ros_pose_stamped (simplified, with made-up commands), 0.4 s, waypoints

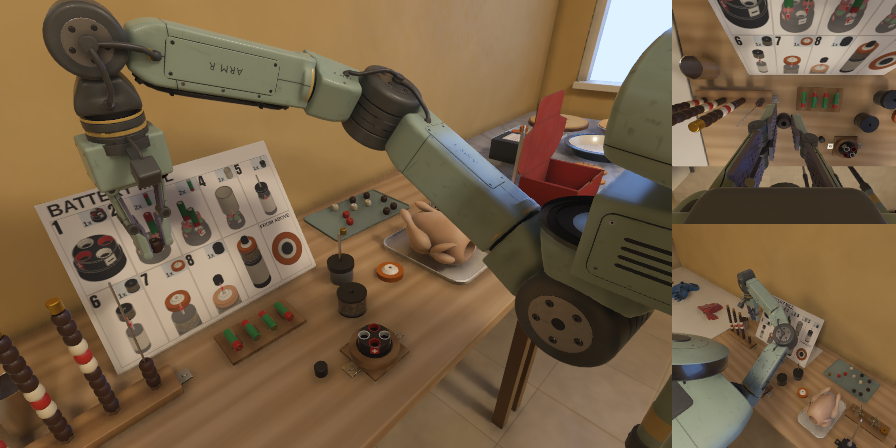R 652 337 252, 11 0 -99, 1 -100 0, 18. Base. Camera 153 421 510, 67 -55 -50, -65 -75 -5
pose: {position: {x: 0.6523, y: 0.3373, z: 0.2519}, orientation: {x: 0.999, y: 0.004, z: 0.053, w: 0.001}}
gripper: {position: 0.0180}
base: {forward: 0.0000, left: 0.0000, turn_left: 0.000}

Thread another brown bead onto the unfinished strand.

pose: {position: {x: 0.6382, y: 0.3997, z: 0.2729}, orientation: {x: 0.998, y: 0.003, z: 0.060, w: 0.002}}
gripper: {position: 0.0153}
base: {forward: 0.0001, left: 0.0000, turn_left: 0.000}
